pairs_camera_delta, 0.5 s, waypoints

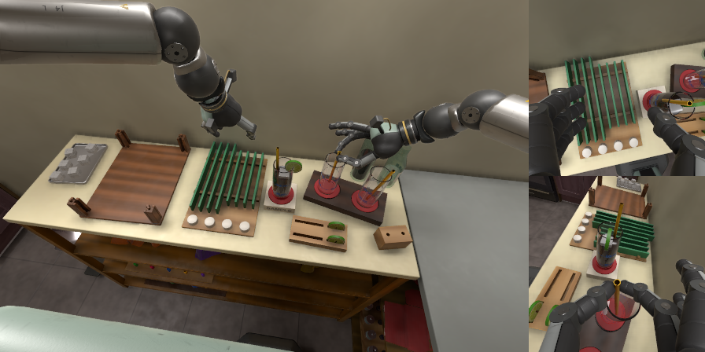R 207 -59 683, -79 26 55, -3 -92 39, 2, tips 0 -11 144, 23 78 145, 0 9 146, -23 80 145. L -78 -121 669, 17 24 96, 92 31 -24, 78, tips 0 48 145, 23 -47 147, 0 -47 147, -23 -46 146. Base. Head 8 52. Camera 722, 0 -61 -79

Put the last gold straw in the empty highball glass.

R: position x=+0 y=+7 z=+6 rotation rx=+1.1 ry=+0.2 rz=+0.1 grip=+4 thumb thumb_x=+0 thumb_y=-2 thumb_z=+0 index index_x=+0 index_y=+1 index_z=+0 middle middle_x=+0 middle_y=+2 middle_z=+1 ring ring_x=+0 ring_y=+0 ring_z=+0 | L: position x=+0 y=+0 z=+0 grip=+1 thumb thumb_x=+0 thumb_y=+0 thumb_z=+0 index index_x=+0 index_y=+0 index_z=+0 middle middle_x=+0 middle_y=+0 middle_z=+0 ring ring_x=+0 ring_y=+1 ring_z=+0 | base forward=+0 left=+0 turn_left=+0.0 | head pan=+0.2 tilt=-0.1
